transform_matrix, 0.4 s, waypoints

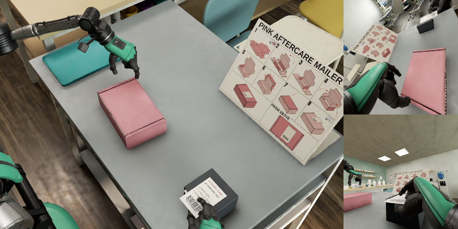R 495 -430 901, 36 87 -34, 70 -1 71, 14, tips 15 26 124, 15 68 125, 6 43 74, -10 40 65, -21 39 60. L 590 72 969, 1 -1 -100, -60 80 -1, 42, tips 15 -8 124, 15 -86 126, 6 -44 74, -10 -41 65, -21 -39 59. Base. Camera 160 -769 1895, 38 50 -78, 80 -60 0
right matrix: -0.613 0.702 0.362 0.495 0.499 -0.010 0.866 -0.430 0.612 0.712 -0.345 0.901; gripper: 0.014; thumb: 0.015 0.026 0.124; index: 0.015 0.068 0.125; middle: 0.006 0.043 0.074; ring: -0.010 0.040 0.065; little: -0.021 0.039 0.060
left matrix: -0.800 -0.600 0.007 0.590 -0.600 0.800 -0.007 0.072 -0.001 -0.009 -1.000 0.969; gripper: 0.042; thumb: 0.015 -0.008 0.124; index: 0.015 -0.086 0.126; middle: 0.006 -0.044 0.074; ring: -0.010 -0.041 0.065; little: -0.021 -0.039 0.059
base: 0.000 0.000 0.000

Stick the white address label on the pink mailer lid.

right matrix: -0.614 0.704 0.356 0.495 0.493 -0.009 0.870 -0.426 0.616 0.710 -0.342 0.903; gripper: 0.004; thumb: 0.015 0.032 0.124; index: 0.015 0.059 0.125; middle: 0.006 0.044 0.074; ring: -0.010 0.040 0.066; little: -0.021 0.039 0.059
left matrix: -0.800 -0.600 0.006 0.591 -0.600 0.800 -0.006 0.072 -0.001 -0.009 -1.000 0.968; thumb: 0.015 -0.007 0.124
